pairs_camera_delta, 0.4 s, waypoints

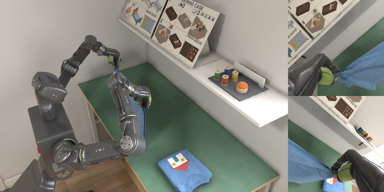R -1 40 1451, 17 76 62, 90 -38 22, 0, tips 16 36 125, 22 48 125, 7 48 125, -12 47 122, -27 49 109. L -165 -177 1764, 16 76 63, -91 37 -22, 0, tips 15 -39 124, 21 -53 126, 4 -51 126, -12 -47 121, -27 -49 109. Base. Camera 1239, -6 -81 -59

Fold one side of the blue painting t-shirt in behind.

R: position x=-16 y=-24 z=-24 rotation rx=+0.7 ry=+1.8 rz=+0.0 thumb thumb_x=+4 thumb_y=+37 thumb_z=-19 index index_x=-4 index_y=-20 index_z=-10 middle middle_x=-2 middle_y=-9 middle_z=-5 ring ring_x=+0 ring_y=+1 ring_z=+0 little little_x=+0 little_y=+0 little_z=+0 | L: position x=-6 y=-27 z=-21 rotation rx=+0.6 ry=+1.8 rz=+0.0 grip=+1 thumb thumb_x=+5 thumb_y=-36 thumb_z=-19 index index_x=-2 index_y=+22 index_z=-11 middle middle_x=+1 middle_y=+11 middle_z=-6 ring ring_x=+0 ring_y=+0 ring_z=+0 little little_x=+0 little_y=+0 little_z=+0 | base forward=+0 left=+0 turn_left=+0.0
